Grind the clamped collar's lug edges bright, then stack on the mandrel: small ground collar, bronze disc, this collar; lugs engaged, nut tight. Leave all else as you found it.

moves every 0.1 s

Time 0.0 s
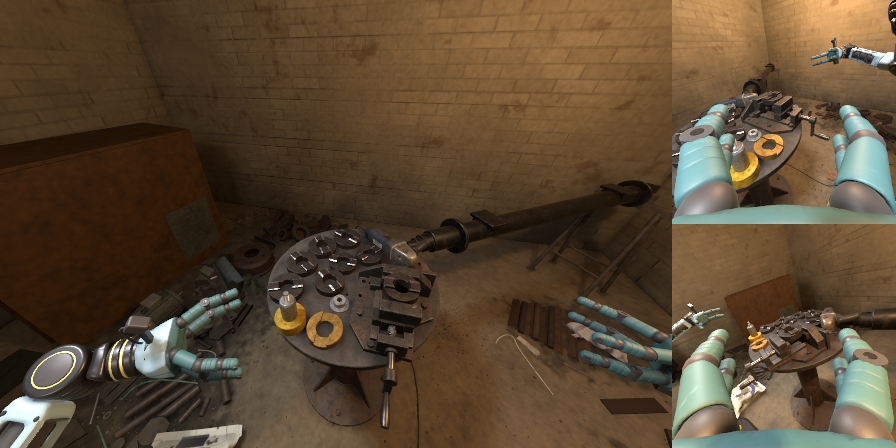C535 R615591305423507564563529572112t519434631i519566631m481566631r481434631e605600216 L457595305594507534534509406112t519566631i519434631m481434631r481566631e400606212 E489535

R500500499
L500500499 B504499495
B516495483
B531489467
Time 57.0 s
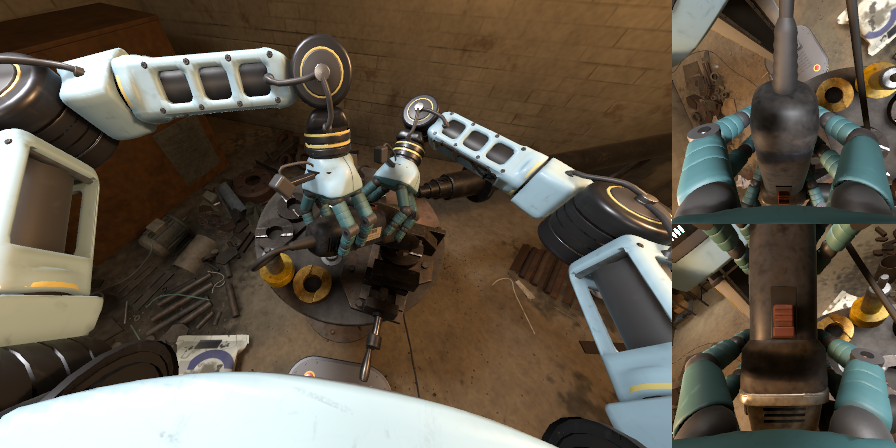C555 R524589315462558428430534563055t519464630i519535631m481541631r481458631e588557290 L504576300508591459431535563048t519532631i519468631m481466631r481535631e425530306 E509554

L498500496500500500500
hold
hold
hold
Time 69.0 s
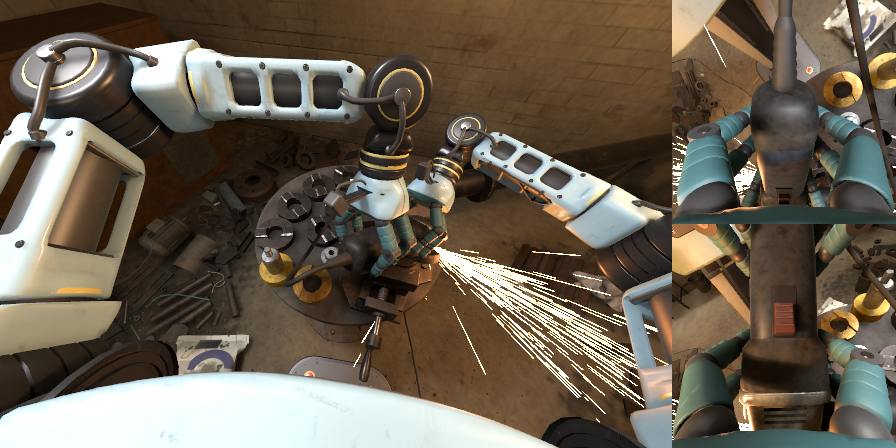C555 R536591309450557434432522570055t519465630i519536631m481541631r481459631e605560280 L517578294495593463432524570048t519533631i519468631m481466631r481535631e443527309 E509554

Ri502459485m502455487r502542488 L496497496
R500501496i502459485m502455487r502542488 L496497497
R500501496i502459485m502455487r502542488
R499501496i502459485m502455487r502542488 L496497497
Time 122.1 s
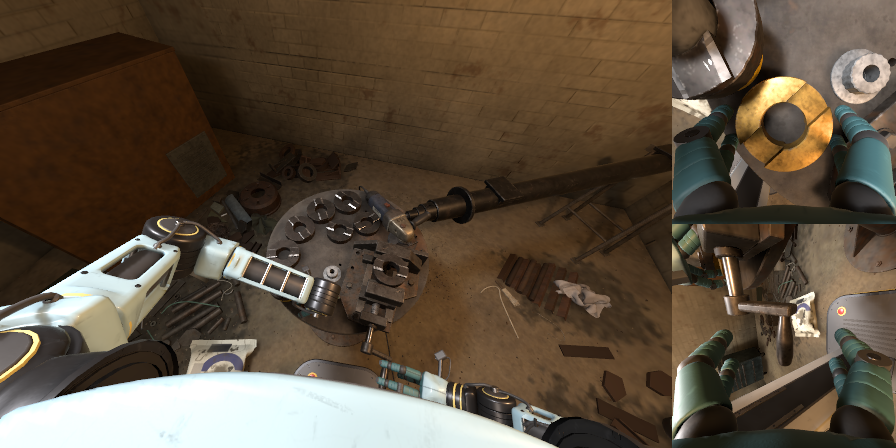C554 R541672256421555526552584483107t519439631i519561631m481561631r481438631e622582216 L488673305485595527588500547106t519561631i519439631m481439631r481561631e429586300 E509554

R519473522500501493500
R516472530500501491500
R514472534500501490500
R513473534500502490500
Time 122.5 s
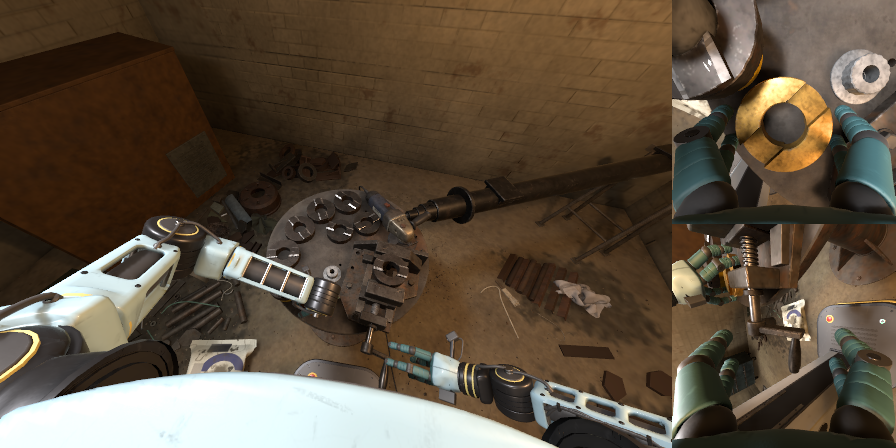C554 R547663265427563526561577483107t519439631i519561631m481561631r481438631e628571222 L488673305485595527588500547106t519561631i519439631m481439631r481561631e429586300 E509554

R511475531500502491500
R509478527500502493500
R508480525500502494500
R508481523500501494500
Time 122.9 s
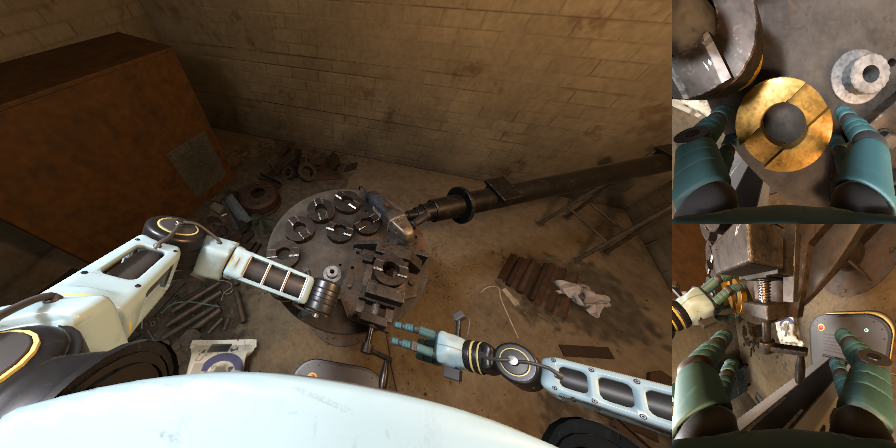C554 R551656275433569528567572481107t519439631i519561631m481561631r481438631e630563229 L488673305485595527588500547106t519561631i519439631m481439631r481561631e429586300 E509554

R508477528500501491500
R509473537500502486500
R507470545500503482500
R503470549499504479500
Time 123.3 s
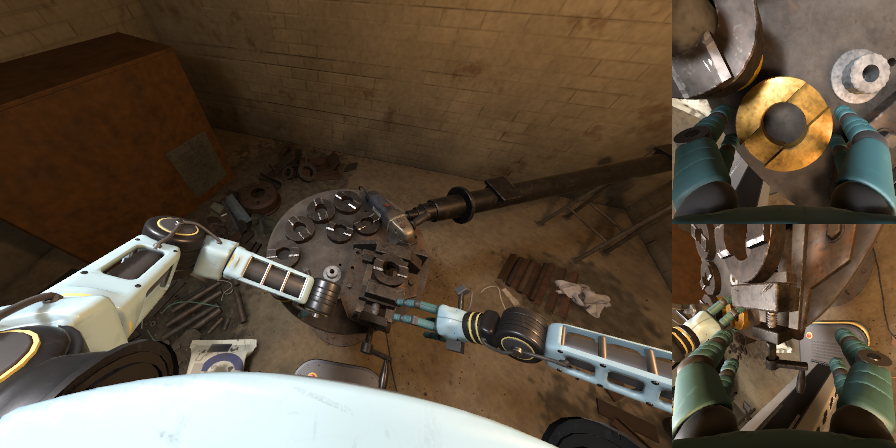C554 R554647288446579528577560480107t519439631i519561631m481561631r481438631e631559231 L488673305485595527588500547106t519561631i519439631m481439631r481561631e429586300 E509554

R496471550499504476500
R490473550499505474500
R484475549500505471500
R479478549500505470500
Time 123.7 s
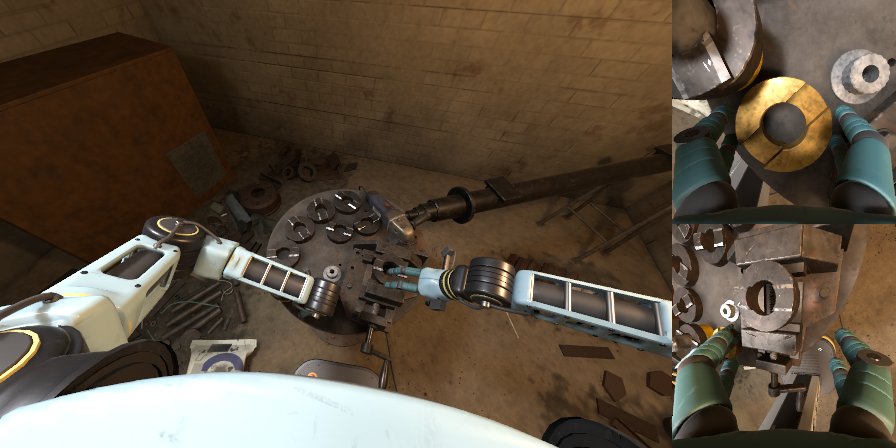C554 R551639305475592529591533475107t519438631i519561631m481562631r481438631e628562247 L488673305485595527588500547106t519561631i519439631m481439631r481561631e429586300 E509554

R475479548500505469500e455506587
R474481546500505469500e444501584
R479484534500504476500
R487491518
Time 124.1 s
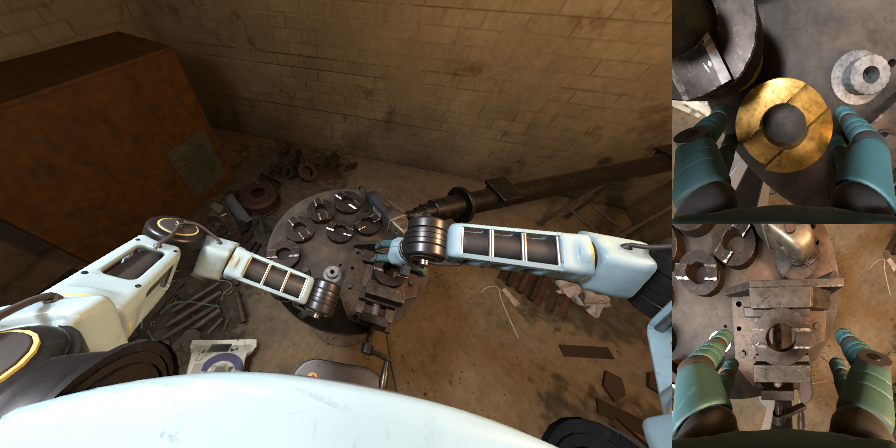C554 R545633319507595530595502470107t519438631i519561631m481562631r481438631e612563274 L489673305485595527588500547106t519561631i519439631m481439631r481561631e430586299 E509554

hold
R499500498500500499500
R500500498
hold
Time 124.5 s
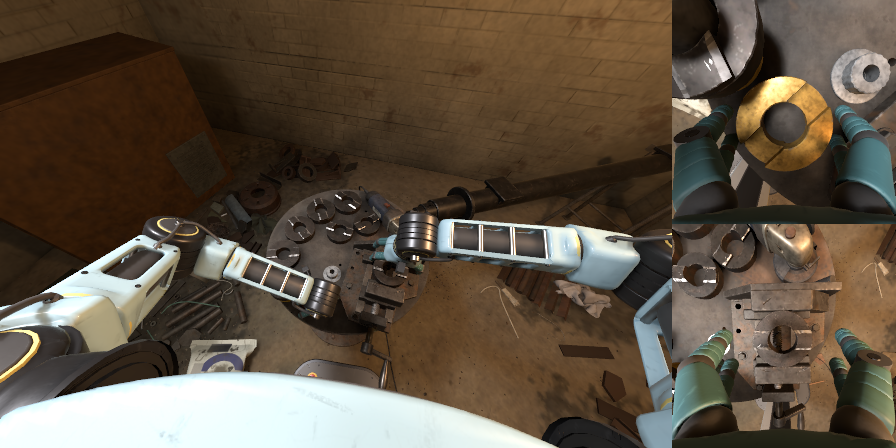C554 R544632320510595530595500470107t519438631i519561631m481562631r481438631e608563278 L488673305485595527588500547106t519561631i519439631m481439631r481561631e429586300 E509554

L500500500
hold
hold
R499500499
hold
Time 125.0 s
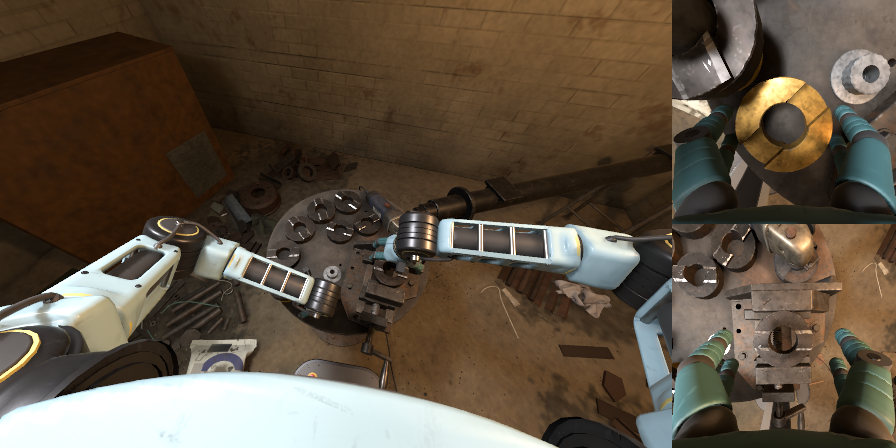C554 R544632320509595530595500470107t519438631i519561631m481562631r481438631e608563278 L489673305485595527588500547106t519561631i519439631m481439631r481561631e430586300 E509554

R499500499
hold
hold
R500512499 Lt500496500i500506500m500504500r500495500
R500525499
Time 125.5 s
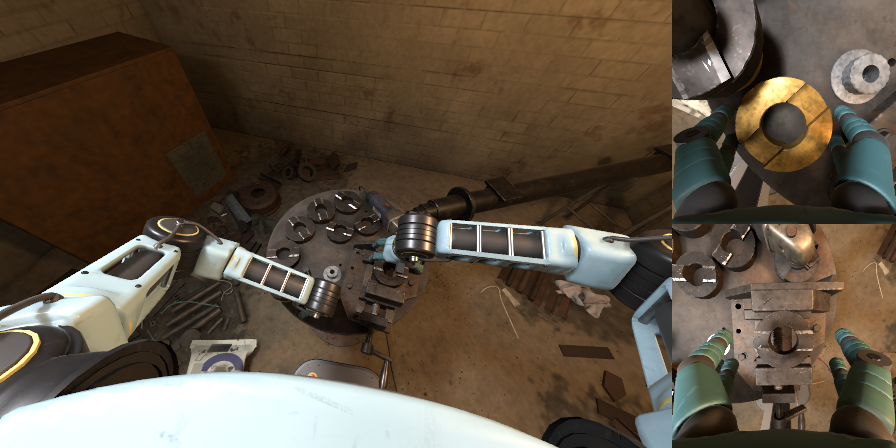C554 R544635320509595530595500470107t519438631i519561631m481562631r481438631e608563278 L489673305485595527588500547101t519559631i519442631m481441631r481559631e430586300 E509554

R500536499 Lt500496500i500506500m500504500r500495500
R500537499 Lt500496500i500505500m500504500r500496500
R500533499 Lt500496500i500501500m500504500r500495500
R500527499 Lt500501500m500504500
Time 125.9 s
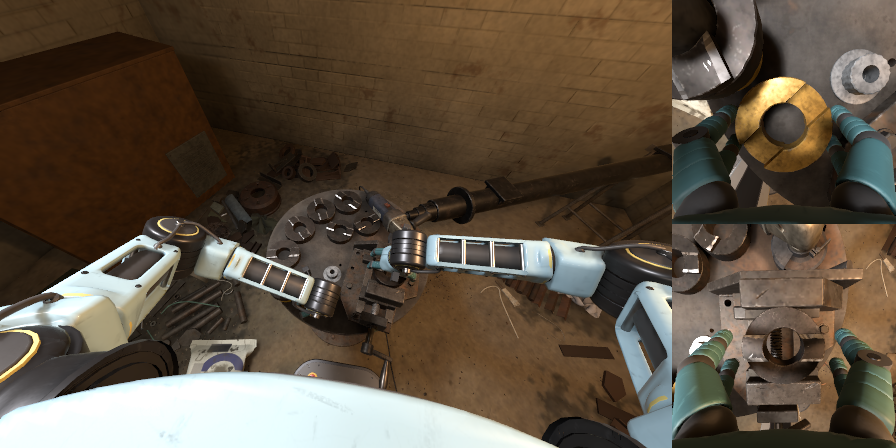C554 R544647320510595529595500469107t519438631i519561631m481562631r481438631e606569278 L489673305486595527588500547095t519555631i519444631m481445631r481554631e430586300 E509554

R500521498500500500500 Lm500504500r500501500
R499517498 Lt500489502i500519502m500515502r500484502
R499510498 Lt500475501i500537499m500534500r500465499
Lt500466498i500550493m500548494r500451493
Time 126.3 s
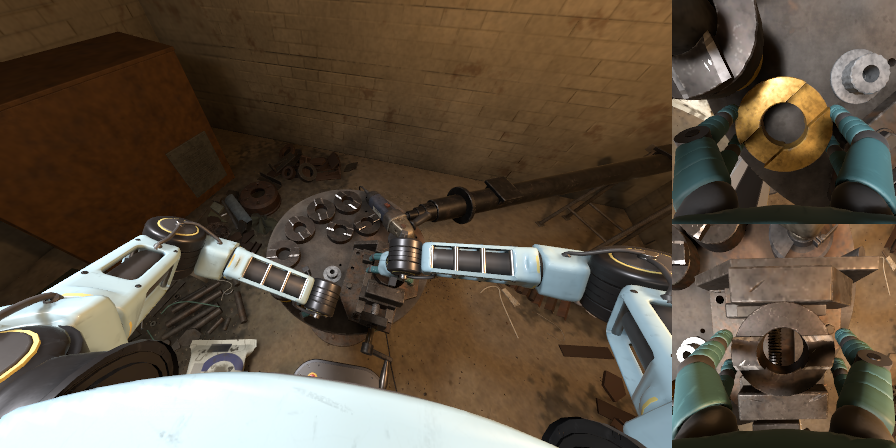C554 R544653320510595529595500469107t519438631i519561631m481562631r481438631e605572278 L489673305486595527588500548091t519554632i519447631m481448632r481552632e430586300 E509554

hold
R500500499 Li500550492m500548493
L501497498i500550493
L502492496
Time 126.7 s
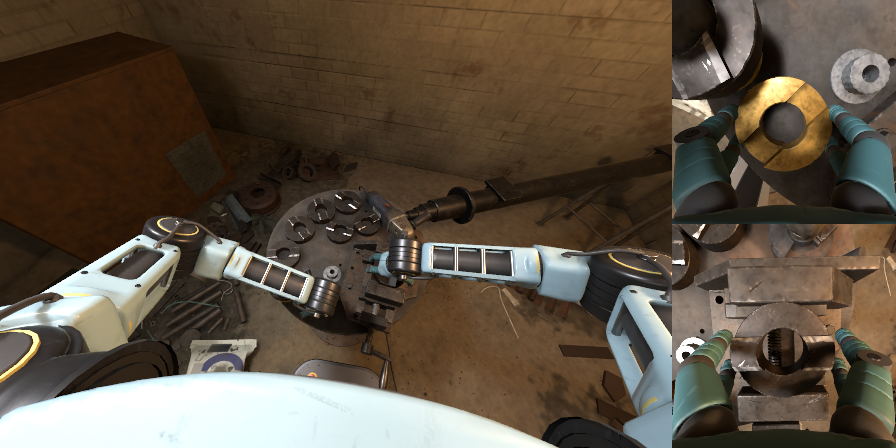C554 R544653320510595529595500470107t519438631i519561631m481562631r481438631e605572277 L489673305485595526588500548090t519553631i519446631m481448632r481551632e430586300 E509554

L504480495
L504467495
L502454496501501500500
L499443497501503500500
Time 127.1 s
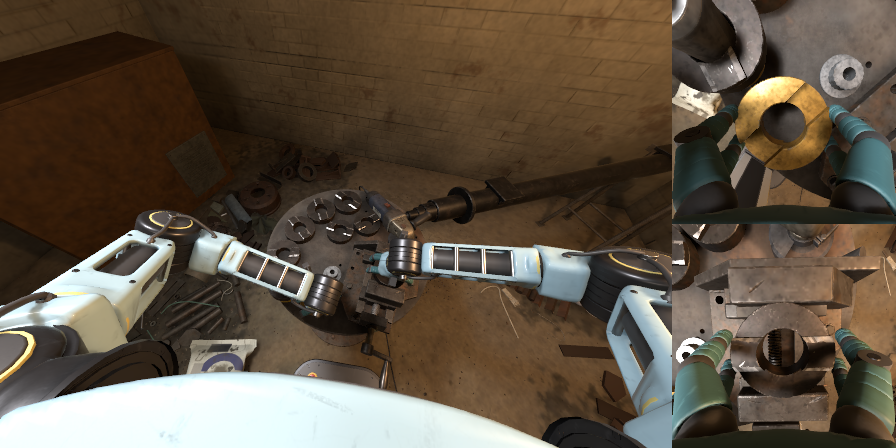C554 R544653320510595529595500469107t519438631i519561631m481562631r481438631e605572277 L490663303486595527588500547090t519553631i519446631m481449632r481551632e428583301 E509554

L492437502501507500500
L487435506500511500500
L479442509500513501500
L474450510500513501500
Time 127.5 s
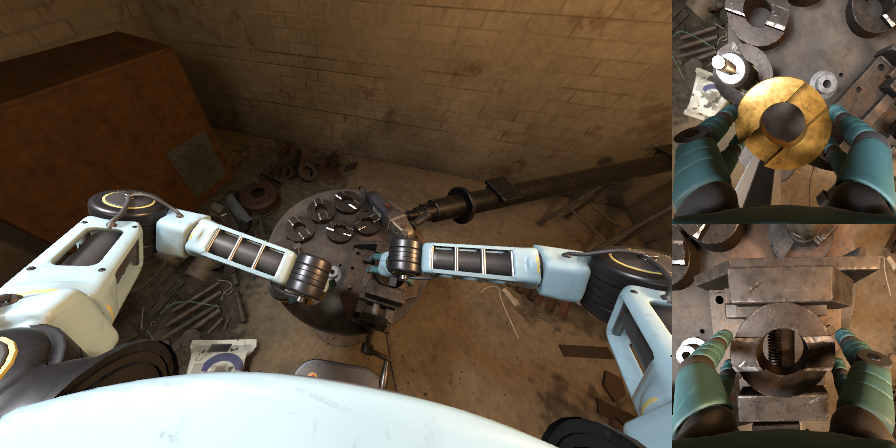C554 R544653320510595529595500470107t519438631i519561631m481562631r481438631e605572277 L485642305490595529593500536090t519553631i519446631m481449632r481551632e419572303 E509554

L465465513501513501500
L457479515501513501500
L451490516501513501500
L451495516501512501500
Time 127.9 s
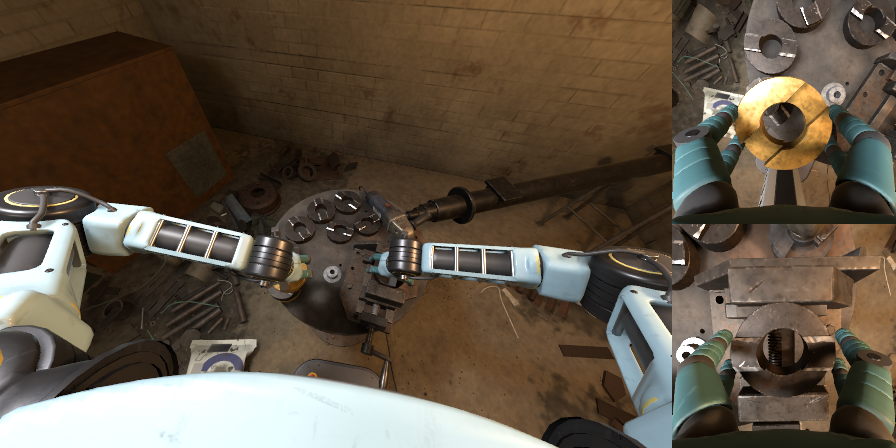C554 R544653320510595529595500470107t519438631i519561631m481562631r481438631e605572277 L470636311494595530598500520090t519553631i519446631m481449632r481551632e403563295 E509554

L465497511501508501500
hold
hold
L502497499
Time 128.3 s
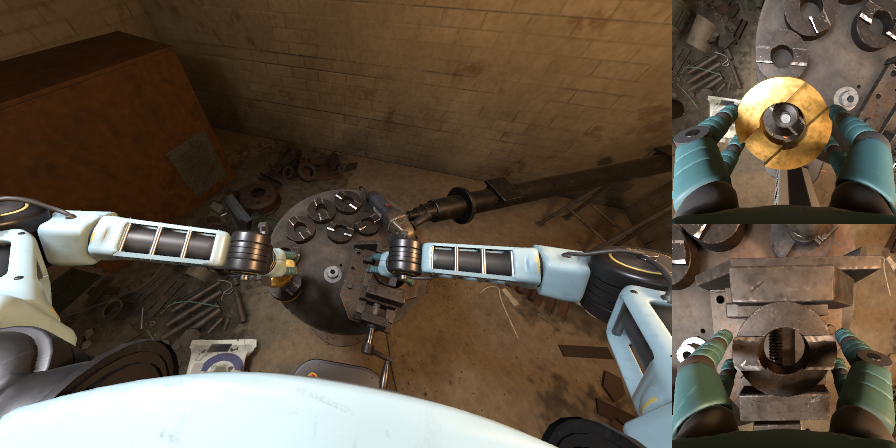C554 R544653320510595529595500469107t519438631i519561631m481562631r481438631e605572277 L464636313495595531599500515090t519553631i519446631m481449632r481551632e395560288 E509554

hold
L501497498500500500500
hold
hold
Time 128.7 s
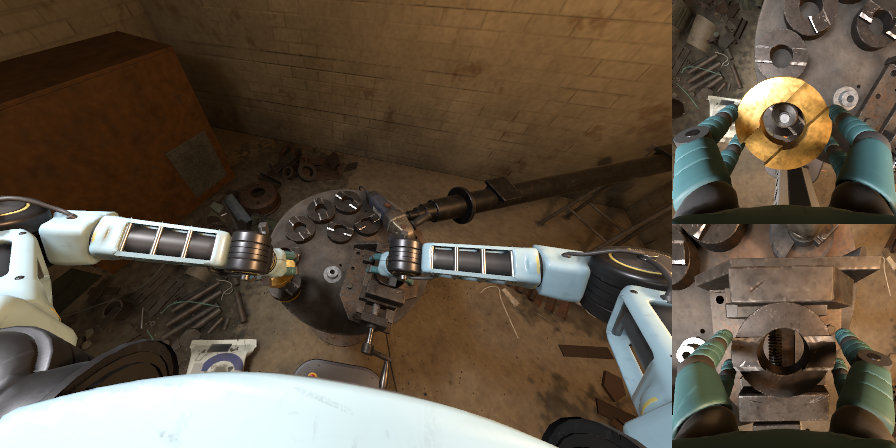C554 R544653320510595529595500469107t519438631i519561631m481562631r481438631e605572277 L464636313495595531599500515090t519553631i519446631m481449632r481551632e395560288 E509554

R501499498
hold
hold
R501499499 Lt499469499i501549493m501546493r501454493
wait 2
Rt500506500i500495500m500496500r500505500 L500505498499500500500e504500503
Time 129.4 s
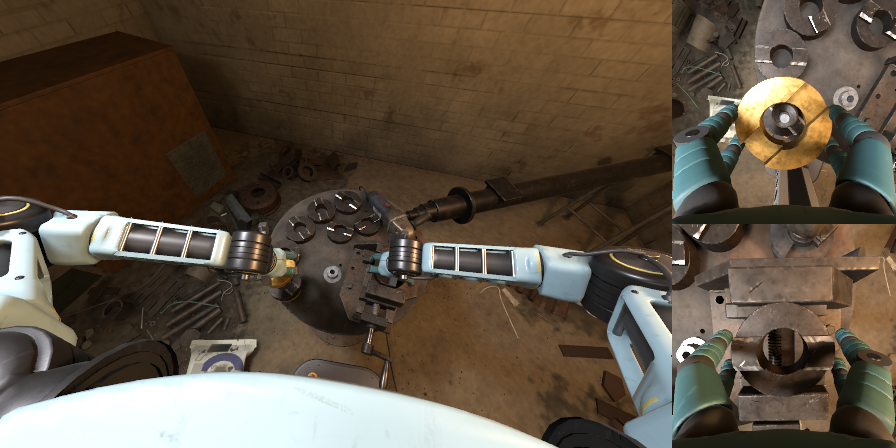C554 R544653320510595529595500469107t519438631i519561631m481562631r481438631e605572277 L464636313495595531599500515090t519553631i519446631m481449632r481551632e395560288 E509554

L501512499e505502505
Rt500505500m500496500r500505500 L501518499498500500500e507504506
Rt500500501i500496500m500496500r500504500 L501519499498500500500
Rt500499501i500496500m500496500r500504500 L501518498498500500500
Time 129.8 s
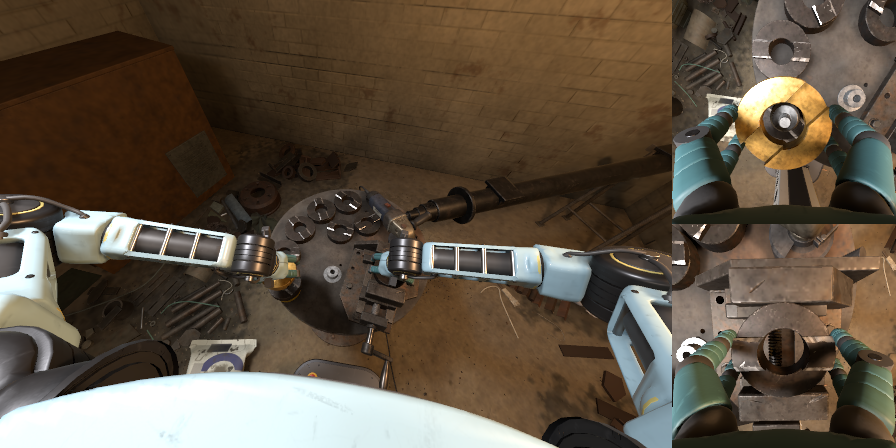C554 R544652320510595529595500469097t519443631i519556631m481557632r481444631e605572277 L464642314495596529599501515090t519553631i519446631m481449632r481550632e397561289 E509554

Ri500496500r500504500 L501518498
Rt500499500i500501500m500497500r500499500 L501516498
Rm500496499 L501516498
Rt500504501i500492502m500493501r500509502 L500515498i501549493m501546493r501454493
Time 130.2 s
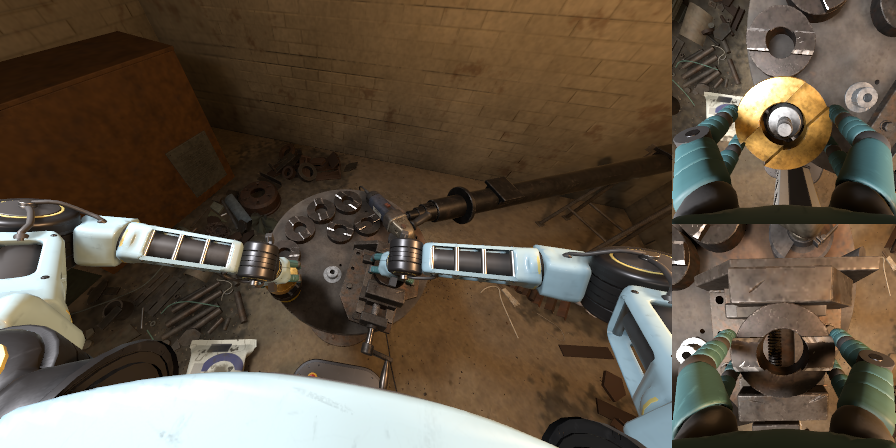C554 R544653320510595529595500469098t519442632i519556631m481554631r481443631e605572277 L464650314495596527599501515090t519553631i519446631m481449632r481550632e398564290 E509554

Rt500517502i500472501m500475501r500528501 L501515498i501549493m501546493r501454493
Rt500529501i500456496m500458497r500545496 L501513498i501549493m501546493r501454493
Rt500531500i500451493m500452494r500550493 L500511498i501549493m501546493r501455493
R501496498m500452493 L500509498i501549493m501546493r501455493
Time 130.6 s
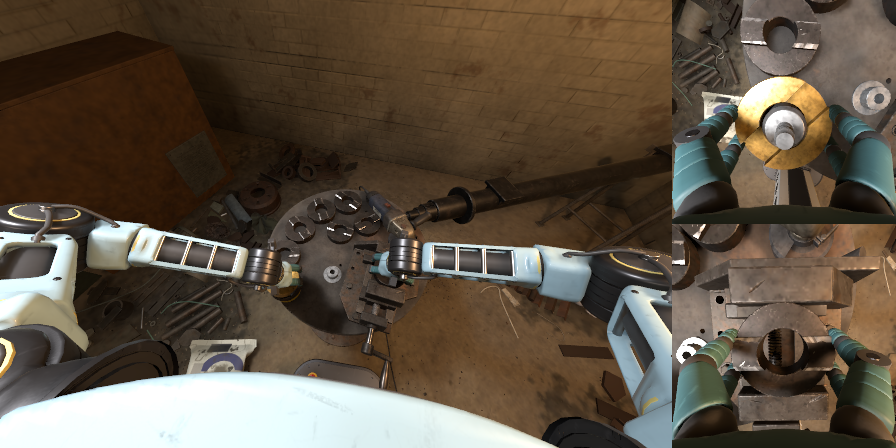C554 R544652320510595529595500470090t519446632i519553632m481552632r481447631e605572277 L464656313495596527599501515090t519553631i519446631m481449632r481550632e400567291 E509554

R501491498 L501507498500500500500i501549493m501546493r501455493
R501487498i500452492 L501504498i501549493m501546493r501455493
R500480499 Li501549493m501546493r501455493
R499472499 Li501549493m502546493r502455493
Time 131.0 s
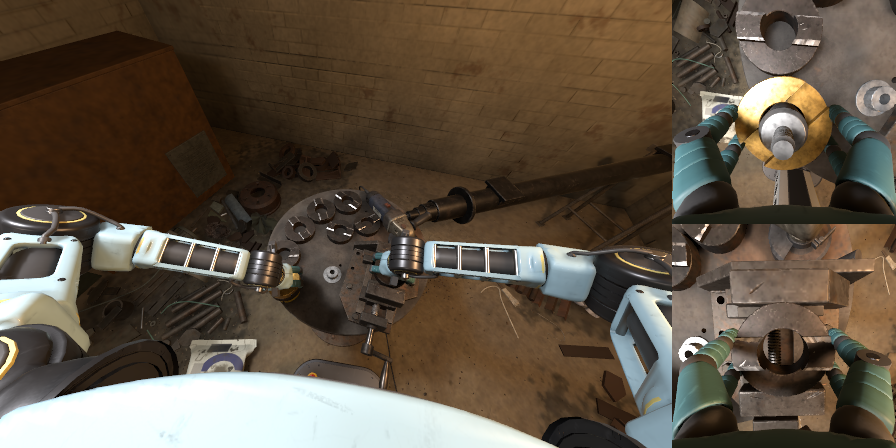C554 R544649319509595529595500470090t519446632i519552632m481551632r481447631e606570276 L464658313495596527599500515090t519553631i519446631m481449632r481550632e400568291 E509554

R499465499 Li502549493m502546493r502455493
R499459498500501503500 Li502549493m502546493r502455493
R499461498499503507500 Li502549493m502546493r502455493
R497465498497506515500e517486488 Li502549493m502546493r502455493
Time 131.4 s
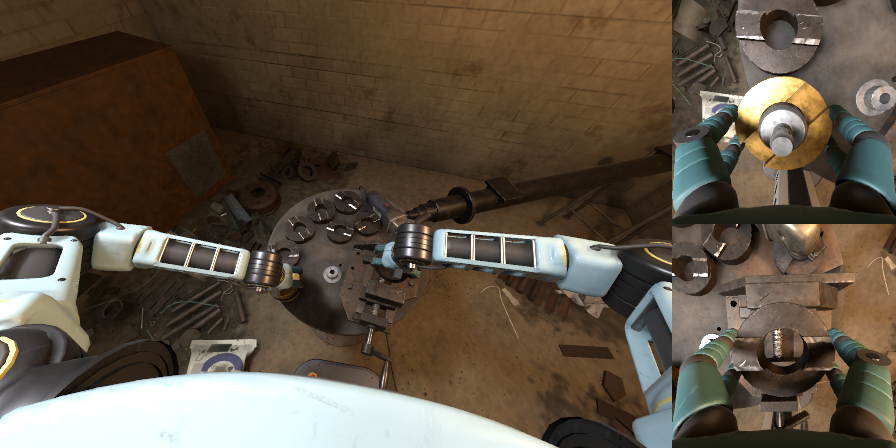C554 R544639319507596529595503469090t519446632i519552632m481551632r481447631e609566276 L464658313495596526599500515090t519553631i519446631m481449632r481550632e400568291 E509554

R496471498496510522500e520490482 Li502549493m502546493r502455493
R495476498494513528500e524494475 Li502549493m502546493r502455493
R495479497494514532500e524498470 Lt499468499i502549493m502546493r502455493
R495482497494514533500e523500468 Li502549493m502546493r502455493
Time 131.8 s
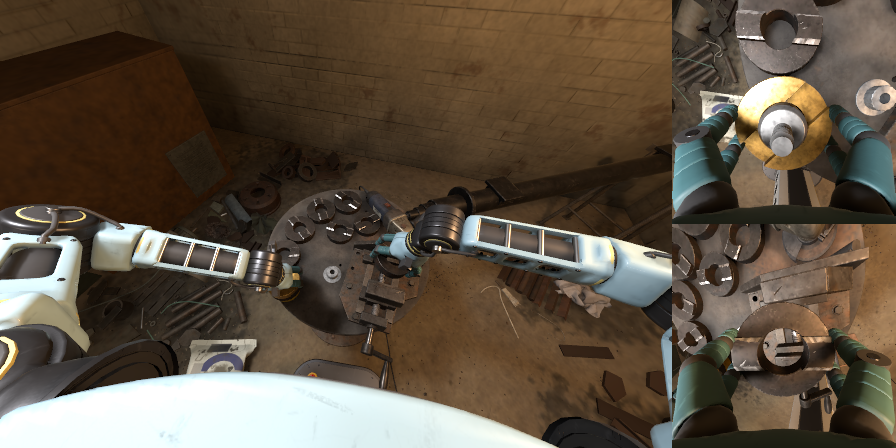C554 R541631319482596522585527455090t519446632i519552632m481552632r481447632e616564268 L464658313495596526599500515090t519553631i519446631m481449632r481550632e400568291 E509554

R495483497494514533500e519502469 Li502549493m502546493r502455493
R494484497494514533500e516503470 Li502549493m502546493r502455493
R494484497494514533500e513503472 Li502549493m502546493r502455493
R494485497494514532500e511504474 Li502549493m502546493r502455493
